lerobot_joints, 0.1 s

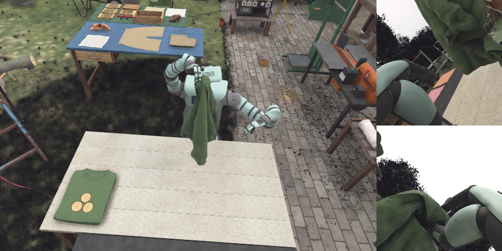R joints 161 37 -85 36 -108 42 -160, 641 2 700, 85 34 -40, 37 16 91, 3, tips 16 37 101, 18 53 106, 2 52 106. L joints 55 72 21 100 130 -97 23, 541 328 297, 33 -38 -86, -65 56 -50, 81, tips 13 10 103, 18 -89 104, 3 -90 105. Torso joints 111. Base. Camera 1564 105 1372, -68 -10 -73, -19 98 4
{"right_j1.pos": 160.5, "right_j2.pos": 37.3, "right_j3.pos": -84.8, "right_j4.pos": 36.5, "right_j5.pos": -108.0, "right_j6.pos": 41.6, "right_j7.pos": -159.7, "right_grip.pos": 4, "right_thumb_x.pos": 15.7, "right_thumb_y.pos": 37.2, "right_thumb_z.pos": 101.3, "right_index_x.pos": 17.7, "right_index_y.pos": 53.4, "right_index_z.pos": 106.3, "right_middle_x.pos": 2.0, "right_middle_y.pos": 52.1, "right_middle_z.pos": 106.1, "left_j1.pos": 55.4, "left_j2.pos": 72.0, "left_j3.pos": 20.6, "left_j4.pos": 100.5, "left_j5.pos": 129.6, "left_j6.pos": -96.9, "left_j7.pos": 23.1, "left_grip.pos": 100, "left_thumb_x.pos": 12.7, "left_thumb_y.pos": 10.3, "left_thumb_z.pos": 103.3, "left_index_x.pos": 17.8, "left_index_y.pos": -89.0, "left_index_z.pos": 104.3, "left_middle_x.pos": 3.5, "left_middle_y.pos": -89.5, "left_middle_z.pos": 105.2, "t1.pos": 110.6, "forward.pos": 0.0, "left.pos": 0.0, "turn_left.pos": 0.0}

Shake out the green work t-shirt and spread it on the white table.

{"right_j1.pos": 159.5, "right_j2.pos": 48.3, "right_j3.pos": -90.1, "right_j4.pos": 58.2, "right_j5.pos": -121.0, "right_j6.pos": 39.3, "right_j7.pos": -138.4, "right_grip.pos": 0, "right_thumb_x.pos": 18.9, "right_thumb_y.pos": 67.1, "right_thumb_z.pos": 81.2, "right_index_x.pos": 16.4, "right_index_y.pos": 23.2, "right_index_z.pos": 90.6, "right_middle_x.pos": 3.9, "right_middle_y.pos": 36.0, "right_middle_z.pos": 97.9, "left_j1.pos": 55.0, "left_j2.pos": 70.2, "left_j3.pos": 21.7, "left_j4.pos": 99.1, "left_j5.pos": 130.8, "left_j6.pos": -97.5, "left_j7.pos": 19.7, "left_grip.pos": 100, "left_thumb_x.pos": 12.7, "left_thumb_y.pos": 10.3, "left_thumb_z.pos": 103.3, "left_index_x.pos": 17.8, "left_index_y.pos": -89.0, "left_index_z.pos": 104.3, "left_middle_x.pos": 3.5, "left_middle_y.pos": -89.5, "left_middle_z.pos": 105.2, "t1.pos": 110.6, "forward.pos": 0.0, "left.pos": 0.0, "turn_left.pos": 0.0}
